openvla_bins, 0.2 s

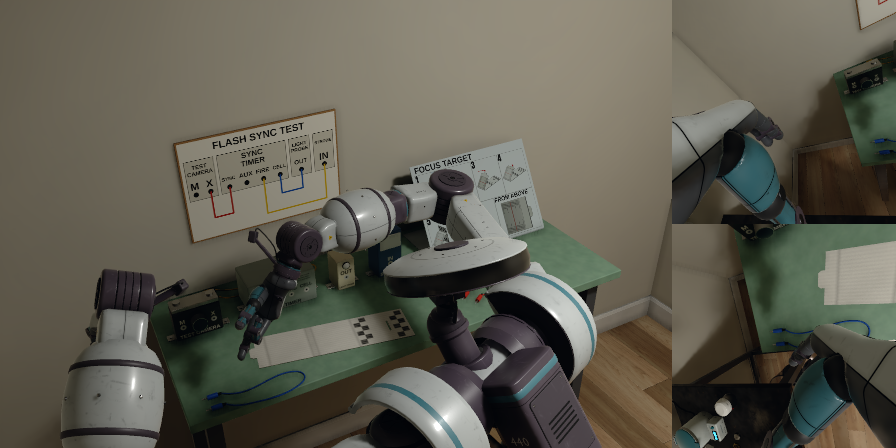R -208 255 1494, -43 69 -58, -8 61 79, 85, tips 21 -14 152, 21 129 153, 9 54 93. L -389 260 1261, 6 86 50, 72 31 -62, 119, tips 22 14 152, 30 -130 154, 6 -130 154. Base. Camera 1162, -6 -86 -50

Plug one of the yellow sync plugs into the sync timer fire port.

136 131 148 178 104 119 182 128 128 128 128 128 128 128 128 128 128 128 128 128 128 128 255 128 128 128 128 128 128 128 128 128 128 128 128
